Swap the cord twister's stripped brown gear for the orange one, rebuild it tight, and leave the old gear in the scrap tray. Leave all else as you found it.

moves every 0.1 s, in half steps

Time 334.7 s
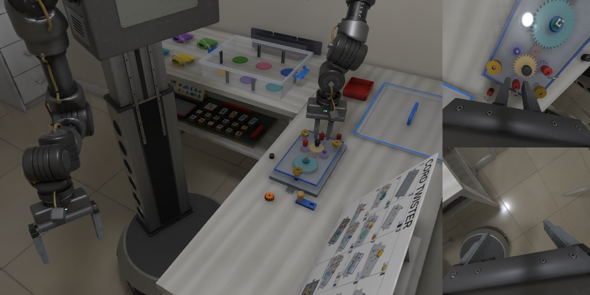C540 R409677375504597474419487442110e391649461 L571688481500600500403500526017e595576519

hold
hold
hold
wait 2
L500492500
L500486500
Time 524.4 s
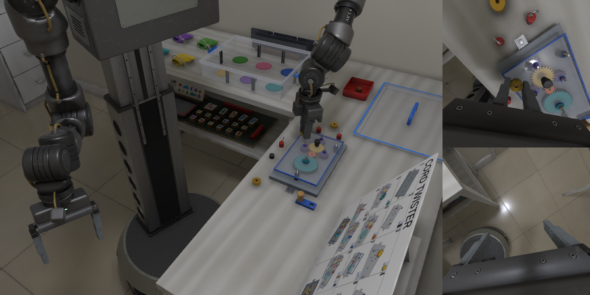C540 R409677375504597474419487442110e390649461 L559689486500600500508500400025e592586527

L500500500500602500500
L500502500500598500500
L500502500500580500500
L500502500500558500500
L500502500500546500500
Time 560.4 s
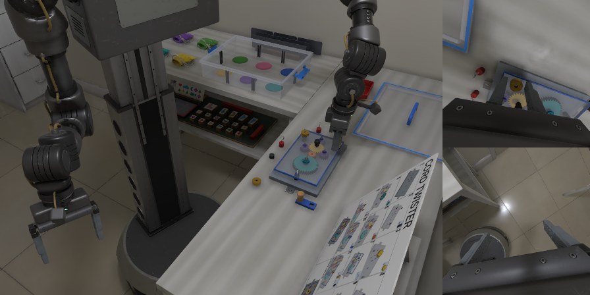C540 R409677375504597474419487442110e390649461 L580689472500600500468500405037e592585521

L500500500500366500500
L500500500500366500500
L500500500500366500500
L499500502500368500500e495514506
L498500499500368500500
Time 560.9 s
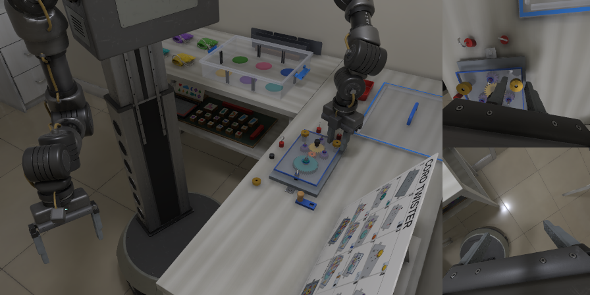C540 R409677375503597474419487442110e390649461 L580689472500600500572500430037e591589524

L500498500500366500500
L500498500500374500463
L499500502500416500500
L500500500500464500500
hold
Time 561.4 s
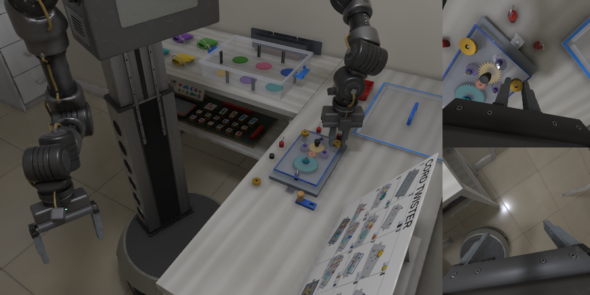C540 R409677375503597474419487442110e390649461 L580689472500600500600500494023e590592525

hold
hold
L500500500500506500500
L500500500500540500500
L500500500500578500500e506486492
L500500500500602500500
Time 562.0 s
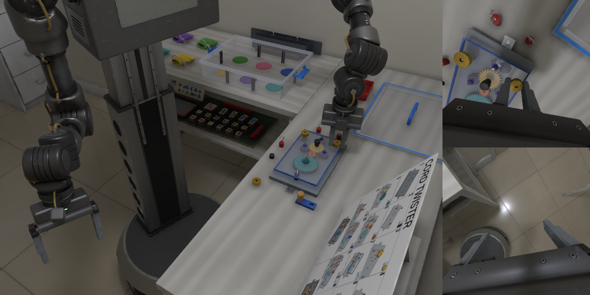C540 R409677375504597474419487442110e390649461 L580689472500600500592500461023e590591525

L500500500500606500500
L498500499500608500500
L498500499500606500500
L498502499500608500500
L498502499500604500500e506484487
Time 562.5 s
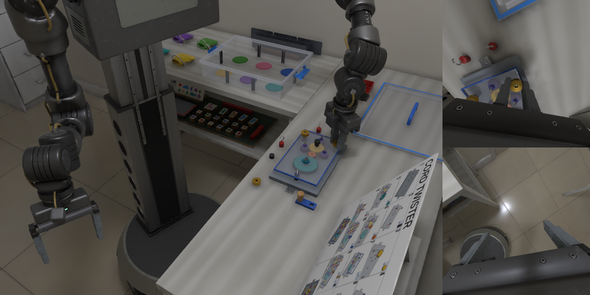C540 R409677376504597474419487442110e390649461 L580689472500600500527500404023e591588523

L498502499500584500500
L498502499500562500500
L498502499500548500500
L500502500500542500500
L500502500500542500500
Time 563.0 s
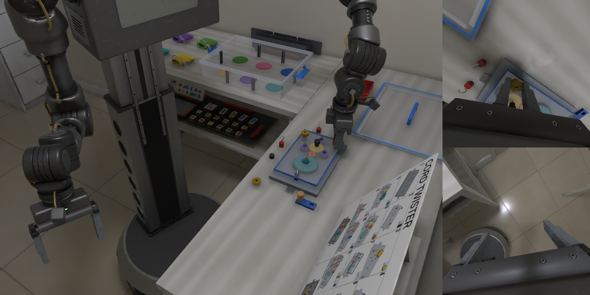C540 R409677375504597474419487442110e390649461 L580689472500600500478500402023e592586521

L500502500500542500500
L500502500500542500500
L500502500500542500500
L500502500500544500500
L500502500500544500500
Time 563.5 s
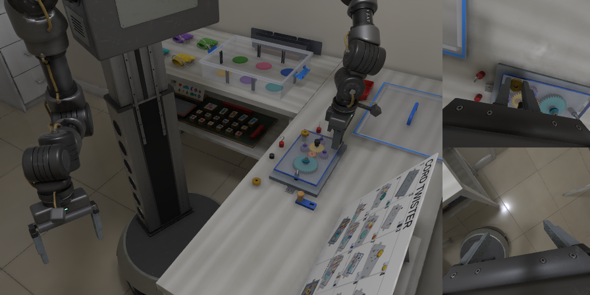C540 R409677375504597474419487442110e390649461 L580689472500600500445500417023e592585521

L500502500500542500500
L500502500500542500500
L500502500500542500500
L500502500500542500500e501492492
L500502500500542500500
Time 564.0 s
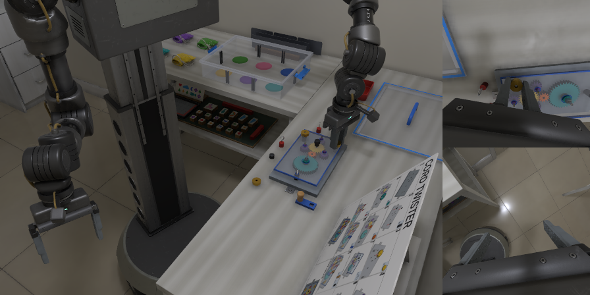C540 R409677375504597474419487442110e390649461 L580689472500600500419500441023e593583520

L500502500500542500500
L500502500500542500500
L500502500500542500500
L500502500500544500500
L500500500500542500500
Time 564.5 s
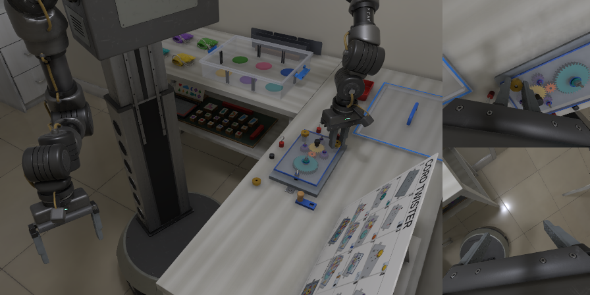C540 R409677375504597474419487442110e390649461 L580689472500600500403500474023e593582518

L500500500500542500500
L500500500500542500500
L500500500500544500500
L500500500500542500500
L500500500500532500500
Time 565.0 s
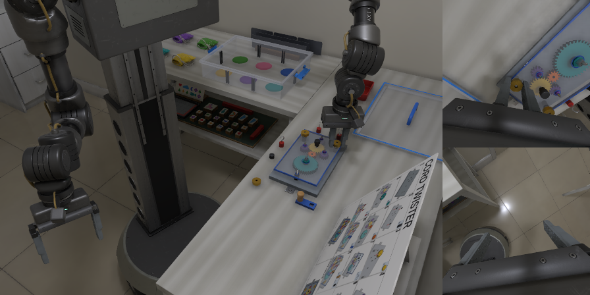C540 R409677375504597474419487442110e390649461 L580689472500600500400500508023e593581518

L500500500500492500500
hold
hold
hold
hold
L500500500500506500500
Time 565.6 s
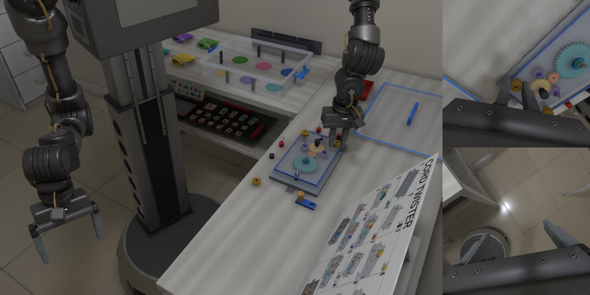C540 R409677375504597474419487442110e390649461 L580689472500600500400500502023e593581518

L500500500500514500500
hold
L500500500500508500500
hold
hold
L500500500500502500514
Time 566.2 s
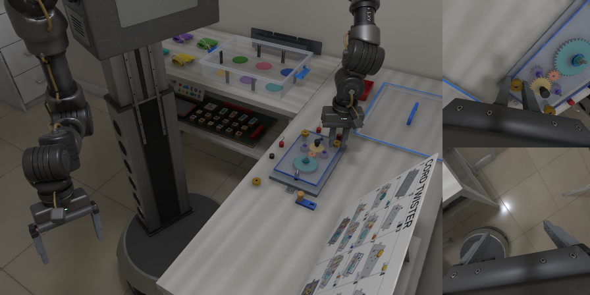C540 R409677375504597474419487442110e390649461 L580689472500600500400500508023e593581518

hold
hold
hold
L500496500
L496474498500498500500
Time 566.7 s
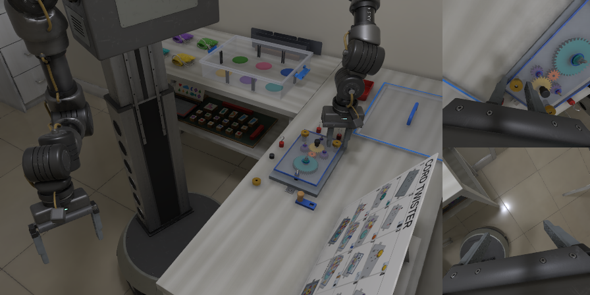C540 R409677375503597474419487442110e390649461 L580689472500600500400500508037e593581518

L485454493500488500500
L457454479500460500500
L424468464500432500500
L402484454500414500500
L396494449500408500500e481524424
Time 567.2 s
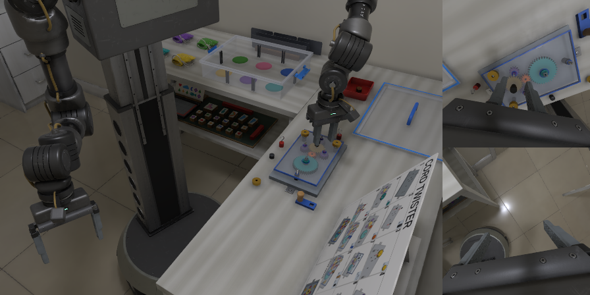C540 R409677375503597474419487442110e390649461 L565680465500600499407500463037e593580513

L396498447500406500500e474530416
L399502451502406501500e468534415
L399504453502406501500e459540414
L396506449500406500500e455526404
L396510449500406500500e448522400
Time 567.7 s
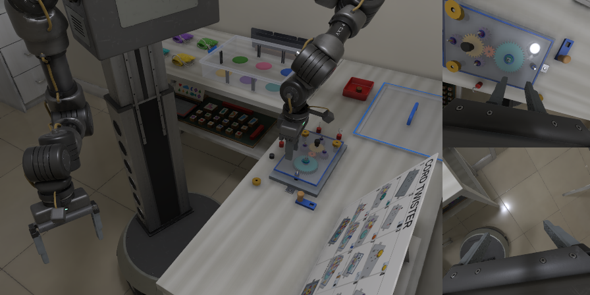C540 R409677376503597474419487442110e390649461 L540681453500600500460500408037e584588492

L397514450500406500500e443512398
L404522455500410500500e437522411
L411526458500418500500e435524421
L431534467500436500500e444522440
L451538476500454500500e454524460
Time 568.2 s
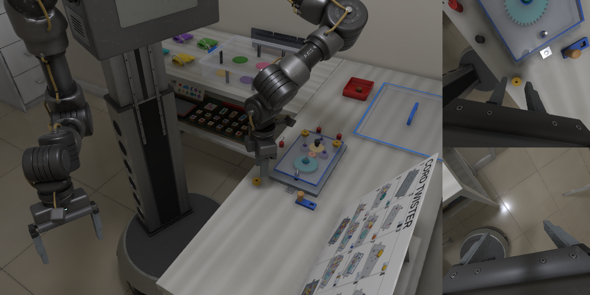C540 R409677375503597474419487442110e390649461 L519688444500600500524500403037e569593471

L475528487500474500500e475518482
L491514496
hold
L500502500
hold
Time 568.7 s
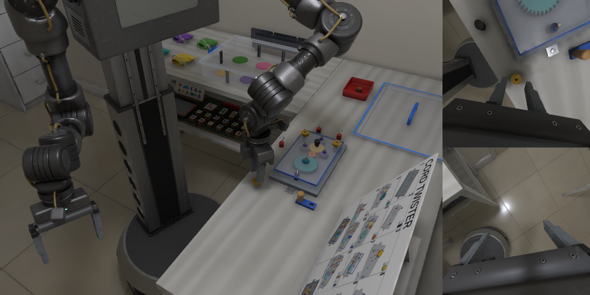C540 R409677375503597474419487442110e390649461 L517691443500600500532500405037e565595469

L500500500
hold
hold
hold
L500524500
L498546499
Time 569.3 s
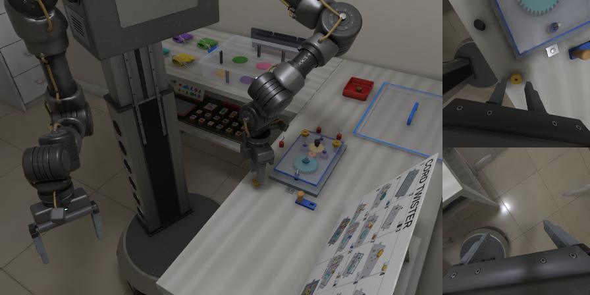C540 R409677375504597474419487442110e390649461 L517691443500600500531500405037e565596469

L497544501
L500522500
L500506500
hold
hold
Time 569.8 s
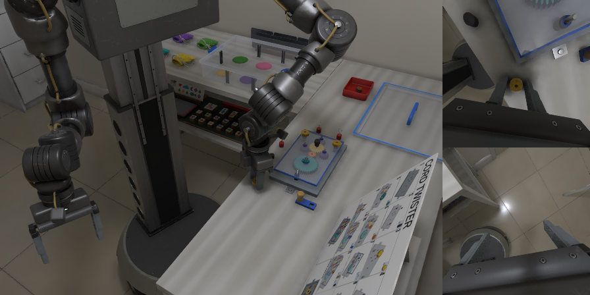C540 R409677375504597474419487442110e390649461 L517698443500600500531500405037e563600470

L500500500500500500463
hold
hold
hold
hold
hold
